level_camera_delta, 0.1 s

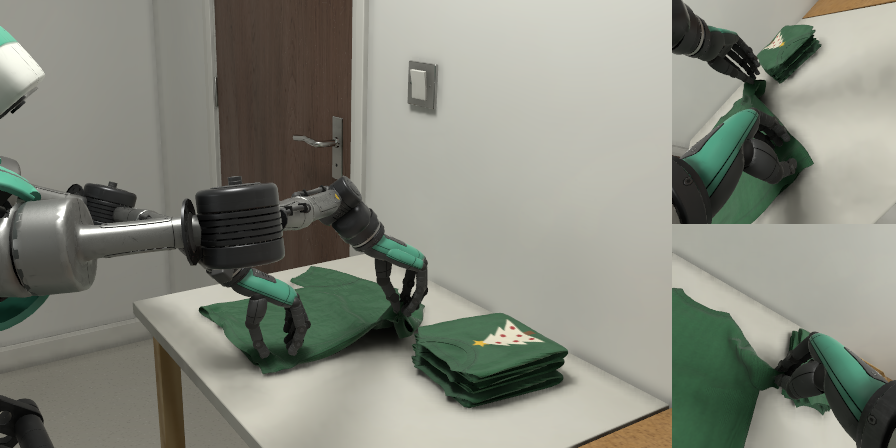R 112 517 1184, 7 100 -2, 96 -6 26, 0, tips 15 40 124, 21 51 126, 4 49 125, -13 47 122, -27 49 109. L -88 559 1109, 4 100 -2, -96 3 -26, 28, tips 15 -25 124, 21 -69 125, 4 -69 125, -12 -68 122, -28 -71 109. Base. Camera 593, 0 30 95, 100 -1 0

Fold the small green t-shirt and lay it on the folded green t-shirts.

R500500500t505533482i498479490m501491494r500500500l499500500 L498489501500515500500t500501500i500500500m500499500r500500500l500500500 B500500500
